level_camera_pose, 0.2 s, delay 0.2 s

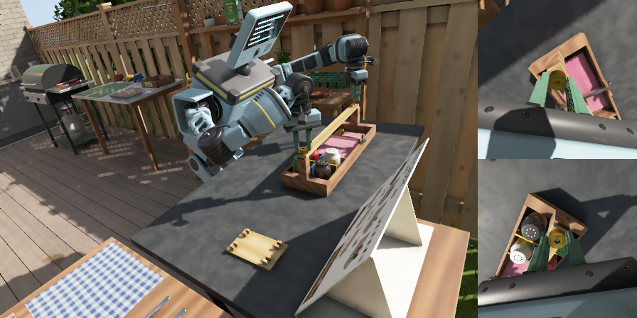R 138 461 886, -1 100 -1, -100 -1 -10, 27. L 432 448 1255, -1 100 1, 12 1 -99, 28. Base. Camera 1425, -8 47 88, 99 17 0
R535615472499600499400499490027 L608612564499600501512501401028 B500500500

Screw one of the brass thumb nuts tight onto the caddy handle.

R535615472500600500413500549024 L608612564499600501512501401022
